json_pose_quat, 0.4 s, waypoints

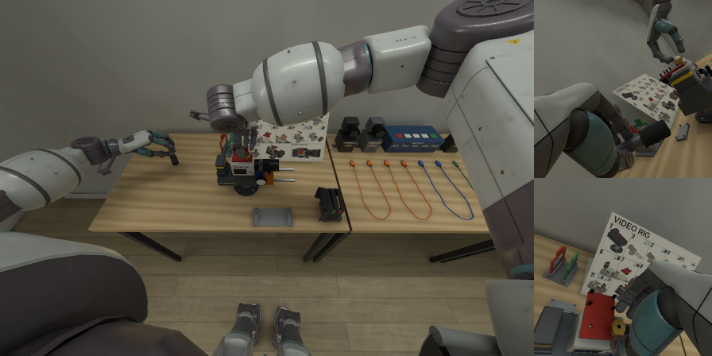R 557 157 243, -7 1 -100, 97 -23 -8, 36, tips 21 30 153, 33 86 154, 9 87 155. L 590 515 156, 40 -50 -77, -47 61 -64, 14, tips 21 -39 153, 34 -73 155, 8 -74 154. Base. Head 8 54. Camera 99 11 718, 58 8 -81, 14 -99 0
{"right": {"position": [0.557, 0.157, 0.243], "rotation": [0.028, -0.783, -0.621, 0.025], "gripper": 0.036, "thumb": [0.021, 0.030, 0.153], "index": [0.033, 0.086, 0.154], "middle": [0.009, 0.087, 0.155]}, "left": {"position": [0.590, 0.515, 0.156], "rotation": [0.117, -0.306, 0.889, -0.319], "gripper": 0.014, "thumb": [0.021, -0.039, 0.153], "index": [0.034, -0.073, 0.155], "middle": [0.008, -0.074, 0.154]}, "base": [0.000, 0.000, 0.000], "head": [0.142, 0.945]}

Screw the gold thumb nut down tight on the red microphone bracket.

{"right": {"position": [0.557, 0.156, 0.244], "rotation": [0.014, -0.461, -0.887, 0.035], "thumb": [0.020, 0.030, 0.153], "middle": [0.009, 0.086, 0.154]}, "left": {"gripper": 0.000, "thumb": [0.022, -0.057, 0.148], "index": [0.032, -0.064, 0.152], "middle": [0.008, -0.066, 0.151]}}
